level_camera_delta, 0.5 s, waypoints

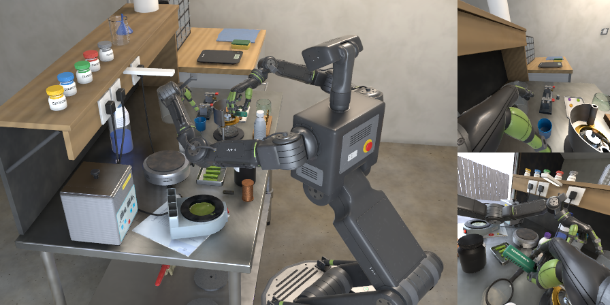R 23 904 1769, -11 87 -49, -93 -26 -25, 8, tips 11 34 125, 23 71 127, 6 42 100, -16 69 124, -21 38 54. L -169 905 1879, 46 79 40, 35 25 -90, 96, tips 15 12 123, 23 -105 124, 6 -107 125, -10 -41 66, -21 -39 60. Base. Camera 1873, -1 52 85, 100 2 0

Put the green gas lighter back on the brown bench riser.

R500500500500500500492t498519494i499493499m500498498r502490497l500501500 L500500500t500501500i500500501m500500500r500500499l500500500 B500500500
